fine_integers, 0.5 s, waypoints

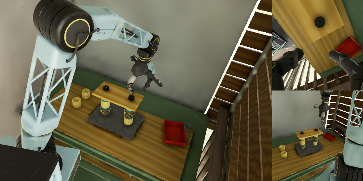R 519 -329 368, -1 1 -100, 64 -76 -1, 56, tips 0 -44 176, 30 122 160, 0 36 178, -30 122 160. Camera -344 -345 1062, 77 3 -64, 13 -98 12
51921,-32897,36797,-29418,-10734,68,5624,0,-4401,17568,3034,12175,15968,0,3553,17763,-3034,12173,15969

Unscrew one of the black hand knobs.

56542,-29222,35649,-31306,-2061,4,5402,0,-3995,17538,3034,12496,15653,0,3692,17812,-3034,12494,15655
